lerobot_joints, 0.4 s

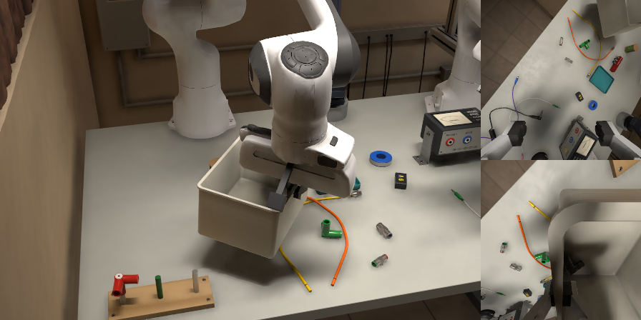R joints 20 22 -1 111 5 58 -140, 603 -162 173, -20 0 -98, -41 -91 8, 3. L joints -87 59 104 139 -43 55 -176, 520 221 300, 5 -43 -90, -64 -70 30, 80. Camera 1402 -259 759, -84 0 -55, 1 100 -1
{"right_j1.pos": 20.4, "right_j2.pos": 21.9, "right_j3.pos": -1.5, "right_j4.pos": 111.4, "right_j5.pos": 5.2, "right_j6.pos": 57.6, "right_j7.pos": -139.7, "right_grip.pos": 4, "left_j1.pos": -87.5, "left_j2.pos": 59.1, "left_j3.pos": 103.7, "left_j4.pos": 138.7, "left_j5.pos": -42.6, "left_j6.pos": 54.5, "left_j7.pos": -175.6, "left_grip.pos": 100}

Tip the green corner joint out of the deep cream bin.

{"right_j1.pos": 11.9, "right_j2.pos": 18.1, "right_j3.pos": 2.3, "right_j4.pos": 114.7, "right_j5.pos": 21.3, "right_j6.pos": 56.8, "right_j7.pos": -156.1, "right_grip.pos": 0, "left_j1.pos": -87.4, "left_j2.pos": 59.1, "left_j3.pos": 103.7, "left_j4.pos": 138.7, "left_j5.pos": -42.6, "left_j6.pos": 54.5, "left_j7.pos": -175.6, "left_grip.pos": 100}
